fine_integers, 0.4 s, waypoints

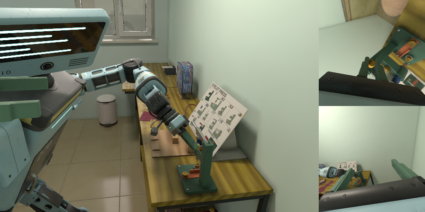R 330 -392 1318, 93 37 -7, 37 -93 2, 110. L 634 -8 977, 65 -39 -65, -13 79 -60, 18. Base. Camera 512 -693 1431, -1 92 -40, 100 1 1
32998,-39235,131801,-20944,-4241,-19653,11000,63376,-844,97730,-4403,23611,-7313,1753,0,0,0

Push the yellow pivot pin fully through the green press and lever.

33238,-39233,131745,-20958,-4241,-19634,11000,66223,-328,97804,-4651,23435,-7292,0,8,-5,-7
